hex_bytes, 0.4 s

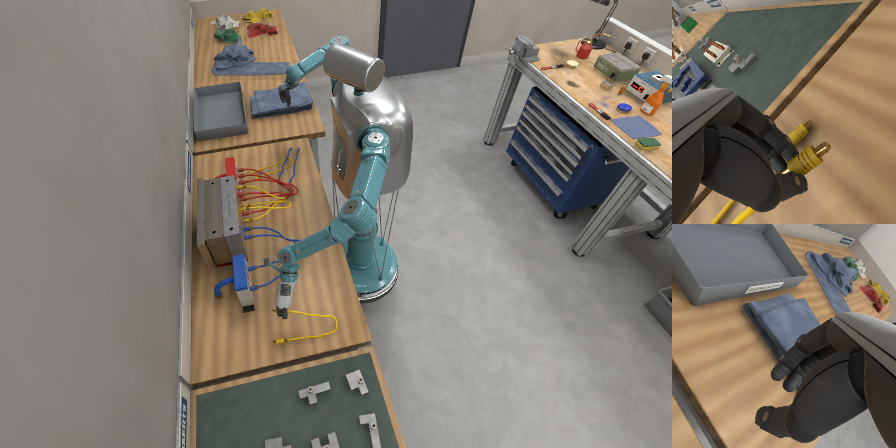R -280 1068 1743, 0 100 0, -56 0 83, 28, tips 15 26 124, 21 68 125, 4 68 125. L -216 1229 642, -10 99 -1, 3 1 100, 10, tips 15 -34 124, 21 -60 125, 5 -58 125. Base. Camera 1305, -2 76 65, 100 2 0

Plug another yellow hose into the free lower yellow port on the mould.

800800800800800800B628008008008008008008008008008318D533176A9408F9FFF800800800800800800800800800800800800
